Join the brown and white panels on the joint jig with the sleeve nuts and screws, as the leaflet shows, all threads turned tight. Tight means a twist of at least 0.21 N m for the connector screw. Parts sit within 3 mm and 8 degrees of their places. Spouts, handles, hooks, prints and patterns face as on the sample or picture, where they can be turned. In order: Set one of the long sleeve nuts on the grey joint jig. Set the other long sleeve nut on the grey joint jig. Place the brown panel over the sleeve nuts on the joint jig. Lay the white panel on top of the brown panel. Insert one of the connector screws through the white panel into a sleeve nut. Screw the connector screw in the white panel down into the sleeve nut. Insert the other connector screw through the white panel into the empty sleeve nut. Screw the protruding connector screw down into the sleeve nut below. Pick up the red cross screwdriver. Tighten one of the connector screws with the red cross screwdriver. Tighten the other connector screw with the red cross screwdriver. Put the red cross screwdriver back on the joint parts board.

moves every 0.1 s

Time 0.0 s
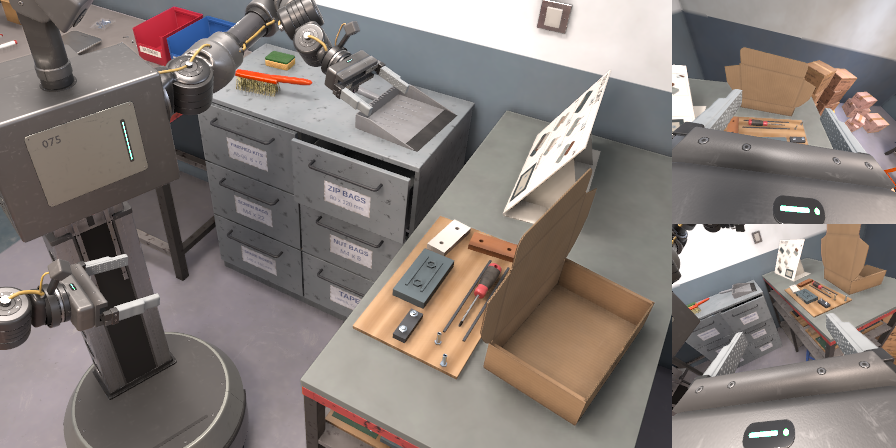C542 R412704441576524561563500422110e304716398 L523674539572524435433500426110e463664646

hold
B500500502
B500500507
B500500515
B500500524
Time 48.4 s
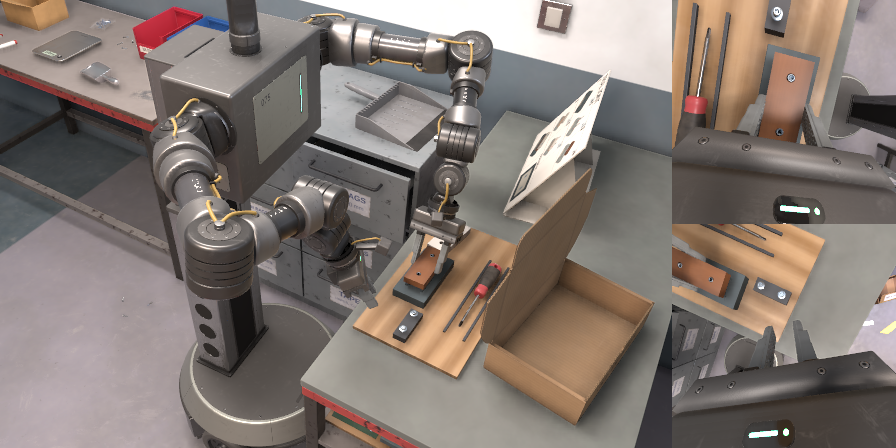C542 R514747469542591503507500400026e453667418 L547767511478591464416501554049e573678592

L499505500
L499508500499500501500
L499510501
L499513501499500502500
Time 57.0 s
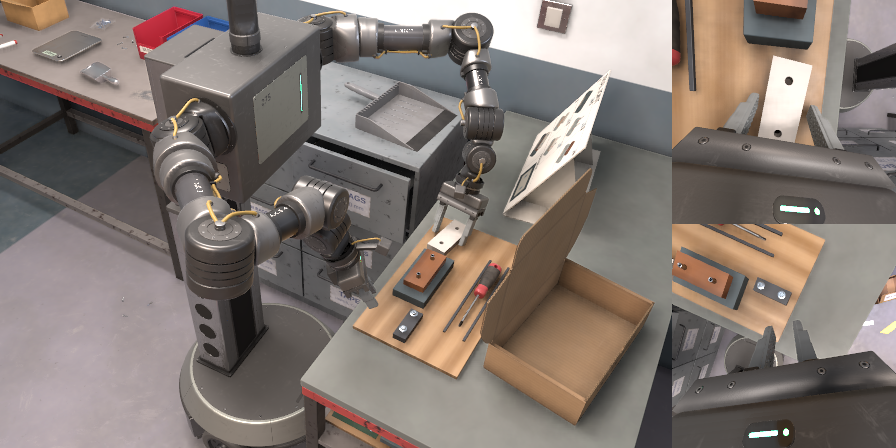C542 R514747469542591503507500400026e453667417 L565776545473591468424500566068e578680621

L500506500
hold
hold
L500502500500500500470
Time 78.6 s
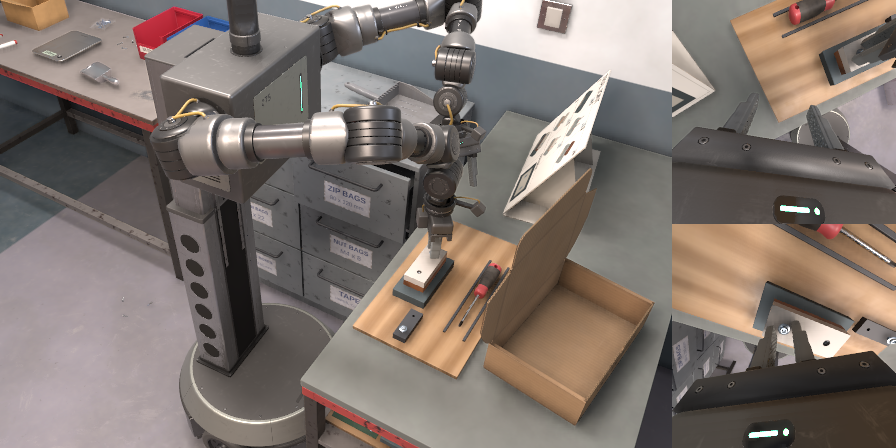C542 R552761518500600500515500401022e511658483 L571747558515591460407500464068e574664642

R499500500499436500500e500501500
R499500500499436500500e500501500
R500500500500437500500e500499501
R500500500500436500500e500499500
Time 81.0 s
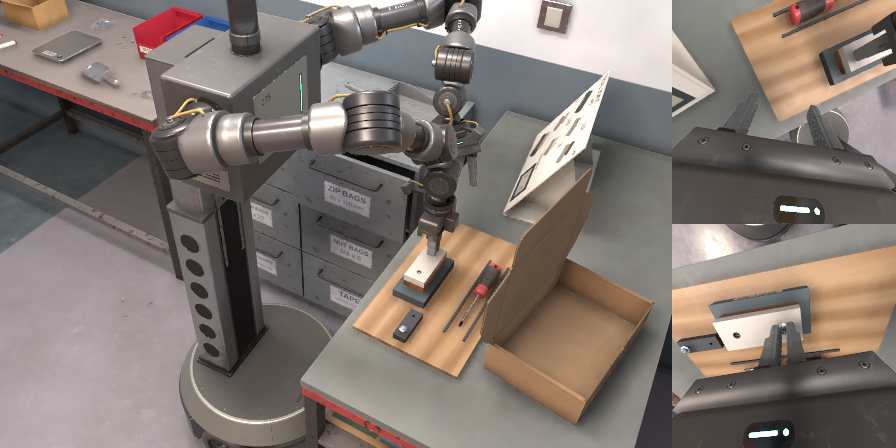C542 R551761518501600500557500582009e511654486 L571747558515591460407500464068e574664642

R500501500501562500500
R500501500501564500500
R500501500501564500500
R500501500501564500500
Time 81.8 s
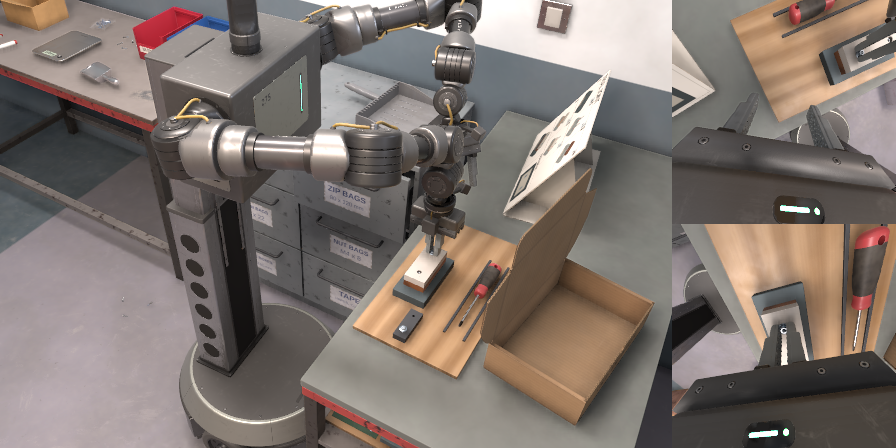C542 R551761518501600500577499436009e512666479 L571747558515591460407500464068e574664642

R500501500501564500500e500509496
R500501501501561500500e500503499
R500501501500549500500
R500501501500534500500
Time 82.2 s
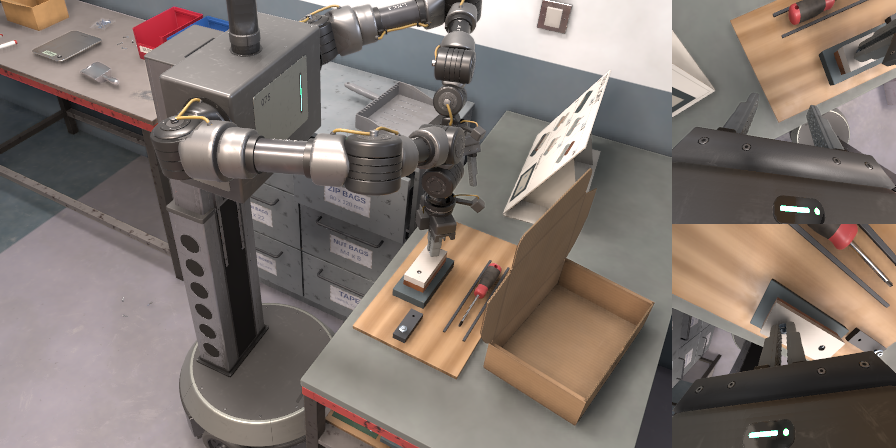C542 R551761518501600500521500402009e512669478 L571747558515591460407500464068e574664642

R500501501500524500500e500500500
R500501500501521500500
R500501500501520500500e500498501
R500501500501523500500
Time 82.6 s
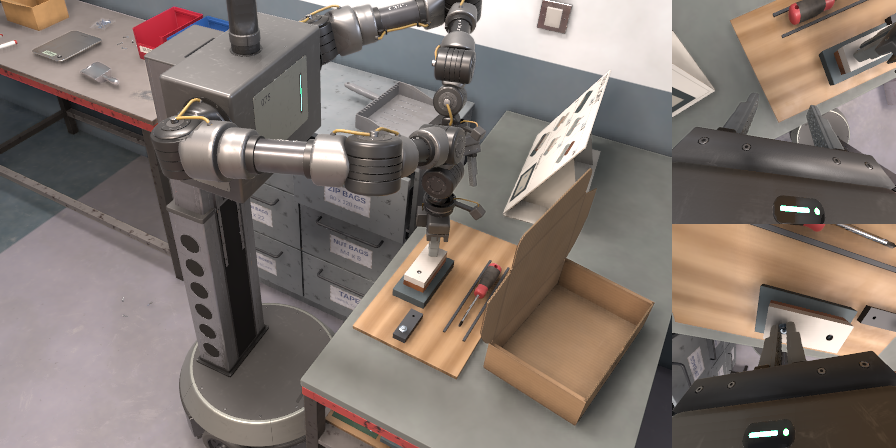C542 R551761518500600500487500401009e512669478 L571747558515591460407500464068e574664642

R500501501500536500500e500499500
R500501501501550500500e500502499
R500501501501560500500e500499500
R500501501501563500500e500501500
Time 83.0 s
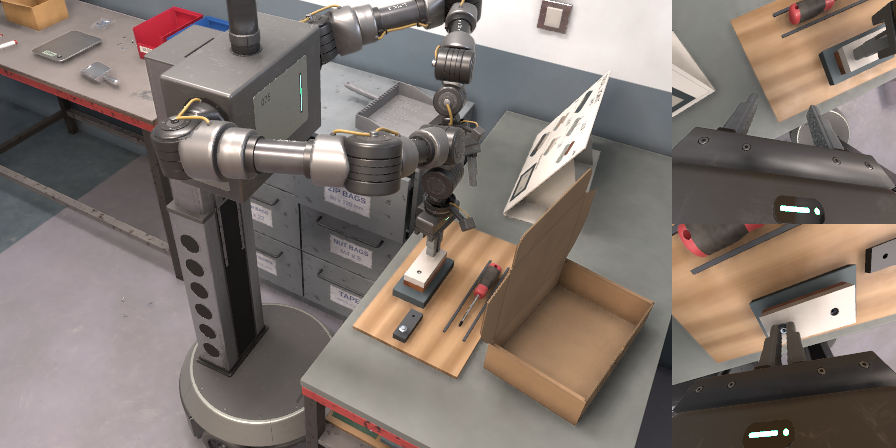C542 R551761518500600500430500429009e512669477 L571747558515591460407500464068e574664642

R500501501500564500500e500500500
R500501501500564500500e500503499
R500501500501563500500e500502499
R500501500501563500500e500500500
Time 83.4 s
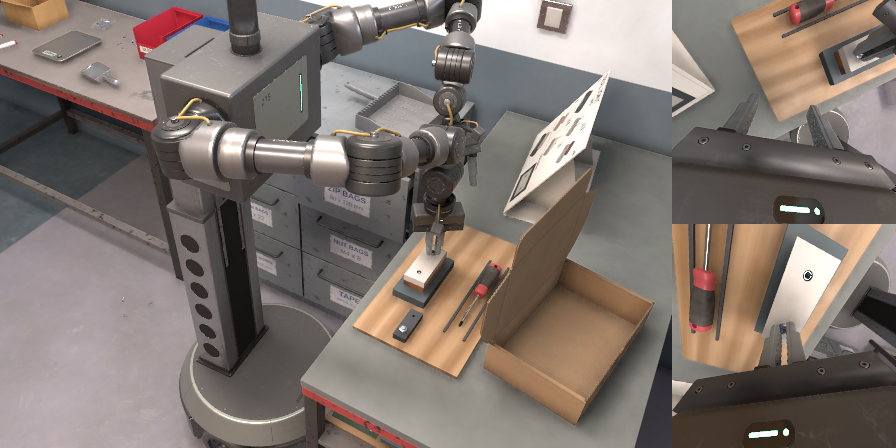C542 R551761518500600500400500505009e512669478 L571747558515591460407500464068e574664642

R500501500501563500500e500500500
R500501500500563500500e500499501
R501501500501564500500e500503499
R500501500500563500500e500500500
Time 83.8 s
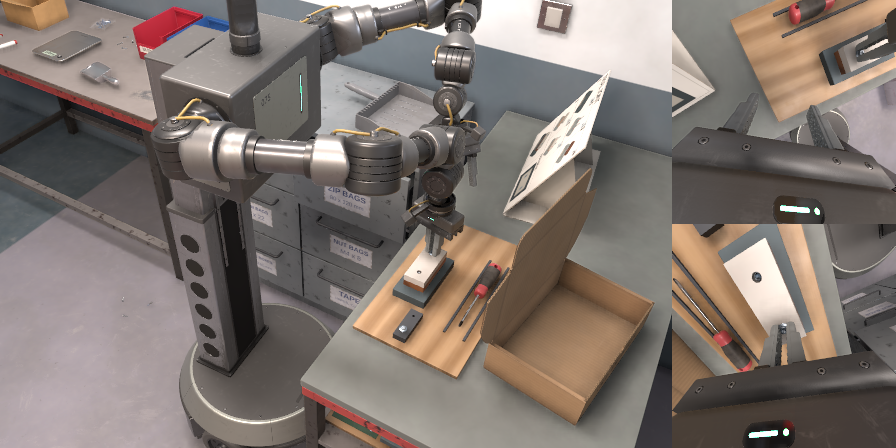C542 R551761518500600500436500577009e512669478 L571747558515591460407500464068e574664642

R500501500501563500500
R500501500500564500500e500505498
R500501500501563500500e500503499
R500501500500559500500
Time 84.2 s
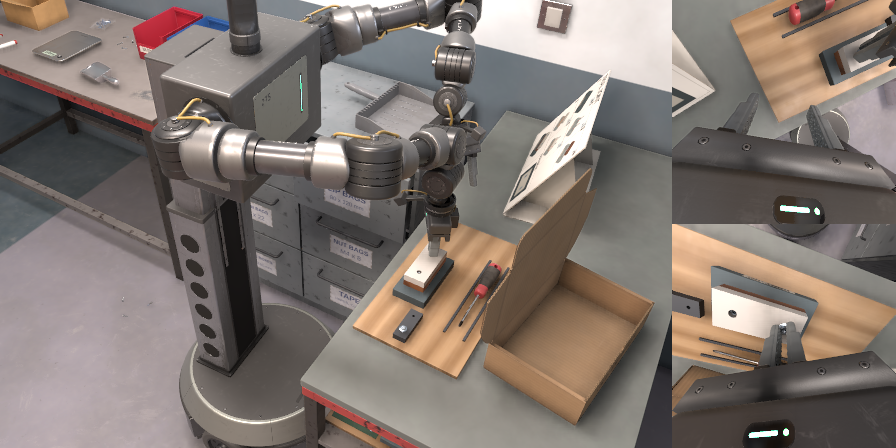C542 R551762518500600500512500599009e512670477 L571747558515591460407500464068e574664642

R500501500500541500500
hold
hold
R500501500500500500500
hold
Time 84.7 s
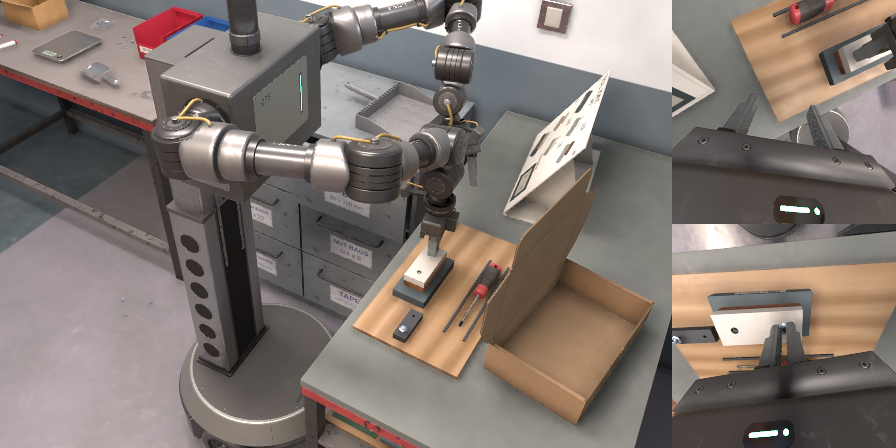C542 R551762518500600500538500592009e512672477 L571747558515591460407500464068e574664642

hold
R500501500500499500513
hold
hold
hold
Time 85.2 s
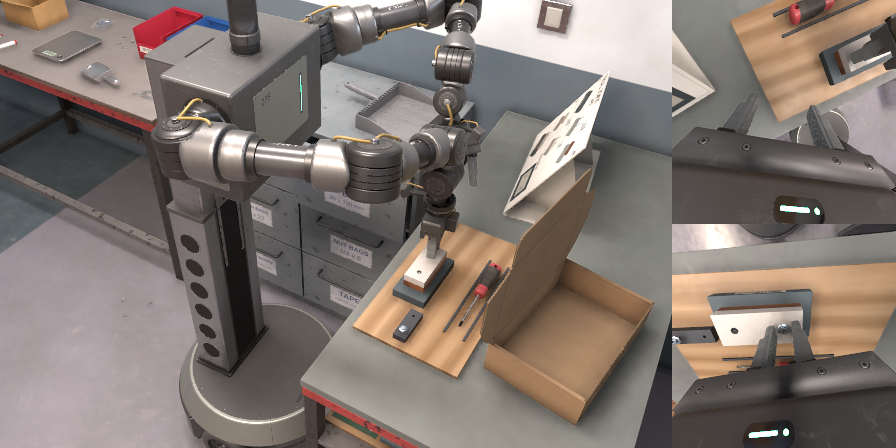C542 R551762518500600500538500593022e512672477 L571747558515591460407500464068e574664642

R500500500500488500500
R500499500500466500500e500490503
R500499500500446500500
R500499500500437499500
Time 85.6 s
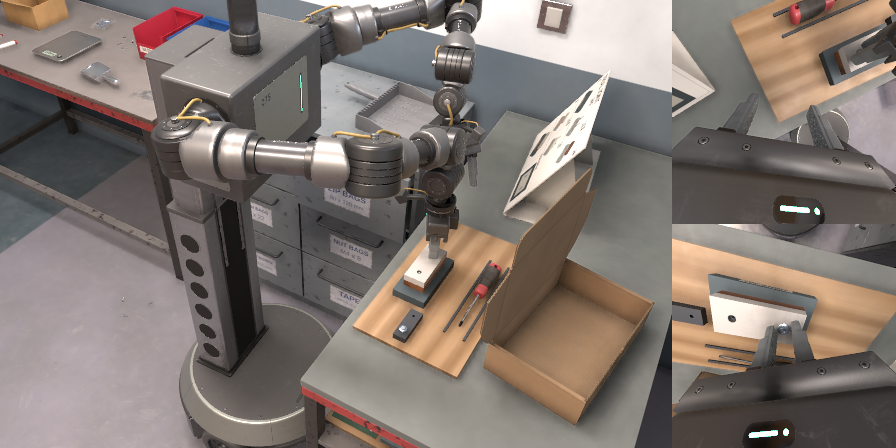C542 R552762518500600500502500600022e512669478 L571747558515591460407500464068e574664642

R499500500500436500500e499483505
R500500500500437500500
R500500500500437500500
R500500500500437500500e499482509
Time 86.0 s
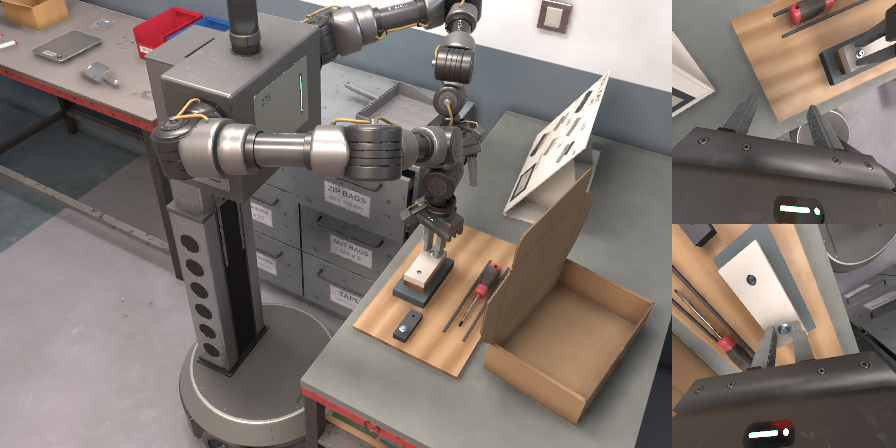C542 R551762518500600500435500576022e512664480 L571747558515591460407500464068e574664642

R500499500500436499500
R499499500499436500500
R499499500499437500500e499492504
R500499500500437500500e500499501
